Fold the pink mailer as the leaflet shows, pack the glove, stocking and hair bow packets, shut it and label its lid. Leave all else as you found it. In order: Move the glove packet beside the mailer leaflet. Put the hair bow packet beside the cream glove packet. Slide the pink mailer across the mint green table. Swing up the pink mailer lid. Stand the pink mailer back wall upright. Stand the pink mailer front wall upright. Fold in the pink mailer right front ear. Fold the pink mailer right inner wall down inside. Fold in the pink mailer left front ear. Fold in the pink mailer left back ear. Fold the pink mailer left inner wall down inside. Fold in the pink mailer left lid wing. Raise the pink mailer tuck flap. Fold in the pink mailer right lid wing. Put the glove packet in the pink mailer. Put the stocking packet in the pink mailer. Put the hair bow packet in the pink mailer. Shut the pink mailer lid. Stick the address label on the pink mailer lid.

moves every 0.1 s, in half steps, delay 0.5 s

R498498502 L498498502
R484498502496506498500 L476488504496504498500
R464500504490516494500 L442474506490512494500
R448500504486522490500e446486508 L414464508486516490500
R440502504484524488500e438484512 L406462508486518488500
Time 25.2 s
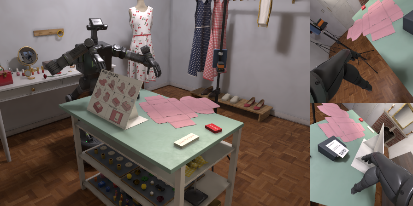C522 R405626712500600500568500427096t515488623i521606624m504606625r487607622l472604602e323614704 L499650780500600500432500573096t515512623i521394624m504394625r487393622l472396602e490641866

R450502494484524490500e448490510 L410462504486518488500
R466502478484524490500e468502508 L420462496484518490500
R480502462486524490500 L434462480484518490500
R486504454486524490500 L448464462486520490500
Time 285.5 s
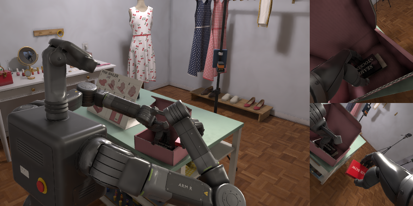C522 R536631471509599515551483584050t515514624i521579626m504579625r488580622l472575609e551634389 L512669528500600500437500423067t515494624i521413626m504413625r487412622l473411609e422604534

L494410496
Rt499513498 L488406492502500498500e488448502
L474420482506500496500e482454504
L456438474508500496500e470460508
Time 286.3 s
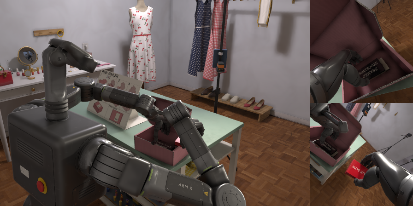C522 R536631471509599515551483584049t516514624i521579625m504579625r487579622l472575609e551634389 L512654527501600500437501423067t515494624i521413626m504413625r487412622l474414610e420597534

R494498504 L418484488504504498500e430492514
R490502508 L422478518502506498500e412494512
R486504512 L424474538502506498500e396494510
R486502514 L424472544502506498500e390496504
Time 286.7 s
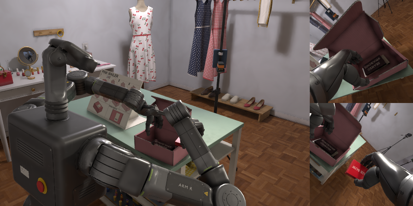C522 R536631471509599515551483584050t516514624i521579625m504579625r487579622l472575609e551634389 L500645521505600506436507424067t515494624i521412626m504413625r487412622l474414610e412590537

R486502512 L426472542502506498500e392498496
R486502510 L426472542502506498500
R486502510 L426472540502506498500
R486504510 L426472540504506498500
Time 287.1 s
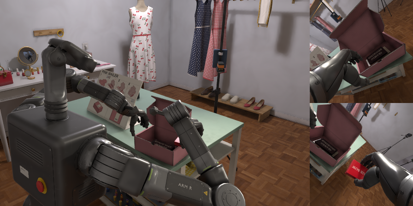C522 R535631472509599515551483584050t516514624i521579625m504579625r487579622l472575609e551634390 L484642519508599509434512426067t515494624i521412626m504413625r487412622l474414610e397589540

R488504510 L428470542504506498500
R486504512 L428472540502506498500
R472510526500502500500e500494534 L448480528502504498500
R454518544498504502500e496488560
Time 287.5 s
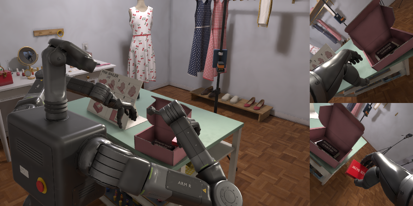C522 R532632475509599515551483584050t516514624i521579625m504579625r487579622l472575609e550635393 L469637528510599510431514429067t515494624i521412626m504413625r487412622l474414610e374589539

R446524558496506502500e494482578
R444524562496508504500e492476580
R444526560496508504500e488472578
R442524558496508502500t499513498r501498500e482476576
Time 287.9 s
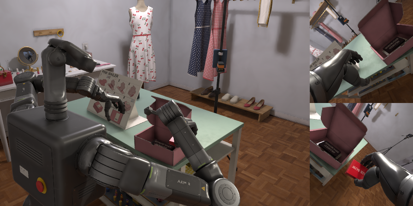C522 R530633477509599515551483584050t516514624i521579625m504579625r487579622l472575609e549636397 L454631537512599512428517433067t515494624i521412626m504413625r487412622l474414610e353592533

R442524558496506502500e476478576
R444522558498506502500e468488576
R466520570496506504500e466496568
R494514582496506506500e468494558
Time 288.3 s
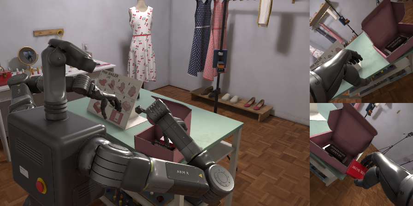C522 R520638488508599512555486583050t516514624i521579625m504579625r487579622l472575609e549633411 L451630538513598512428518433067t515494624i521412626m504413625r487412622l474414610e349593532

R516506590494504506500
R522506590496504504500
R522522580496502504500
R520540562494502506500
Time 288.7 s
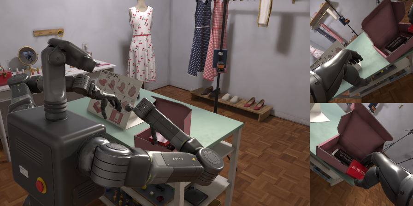C522 R508643500507599508559489580050t515514624i521579625m504579625r488579622l472575609e544628426 L451630539513598512428518433067t515494624i521412626m504413625r487412622l474414610e349593532

R518560540
R512570518498500504500
R508568502
R504556498
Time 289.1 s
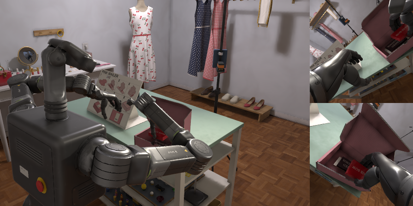C522 R509646518504600504562495578050t515514624i521579625m504579625r488579622l472575609e537627438 L451630539513598512428518433067t515494624i521412626m504413625r487412622l474414610e349593532

R502536496e500512492
hold
hold
hold
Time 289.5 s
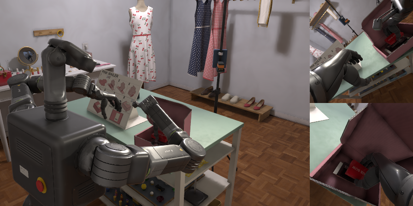C522 R511657528500600500563500578050t515514624i521579625m504579625r488579622l472575609e533630441 L451630539513598512428518433067t515494624i521412626m504413625r487412622l474414610e349593532

R500498498
hold
R502498496 L502498496
hold
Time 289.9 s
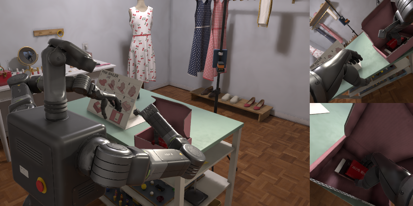C522 R512665528500600500563500578050t515514624i521579625m504579625r488579622l472575609e533633439 L451630538513598512428518433067t515494624i521412626m504413625r487412622l474414610e349593532

Rt501514499i501493499
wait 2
Rt500508499i500496499m500497499r500499500
Rt500501500i500499500m500499500r500499500
Rt500499500i500501500m500501500r500501500l500501500
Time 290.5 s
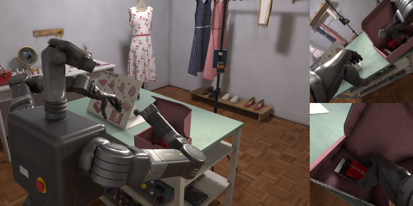C522 R512665528500600500563500578050t515514624i521579625m504579625r488579622l472575609e533633439 L451630538513598512428518433067t515494624i521412626m504413625r487412622l474414610e350593532

R500500498t500499500i500502500m500502500r500502500l500502500
Rt500499500i500502500m500503500r500503500l500503500
Rt500498500i500502500m500503500r500503500l500503500
Rt500495500i500505500m500505500r500505500l501506500
Rt500496500l500511500
Rm500502500l500509500
hold
Rr499500500
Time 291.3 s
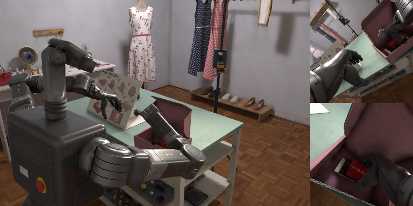C522 R512666528500600500563500578054t515512624i522581625m504581625r488581622l472577609e533634439 L451630538513598512428518433067t515494624i521412626m504413625r487412622l474414610e350593532

hold
hold
R502460498
R500422496
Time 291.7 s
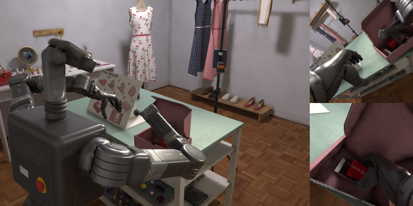C522 R512666528500600500563500578063t515508624i522586625m504586625r488586622l472589609e533634439 L451630538513598512428518433067t515494624i521412626m504413625r487412622l474414610e350593532

R492402488504500498500
R484410474506500494500
R482438446506498494500
R482470420506496494500e530498462
R484488404506496496500
R488488402506496496500 L502496496
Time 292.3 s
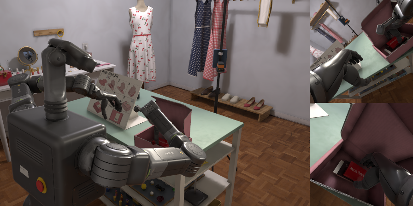C522 R512659528500600500563500578063t515507624i522586625m504586625r487586622l472589609e534630440 L451630538513598512428518433067t515494624i521412626m504413625r487412622l474414610e350593532

R502486408504496496500
R518482414504496496500
R540476422502494498500 L500498498
R554472426502494498500
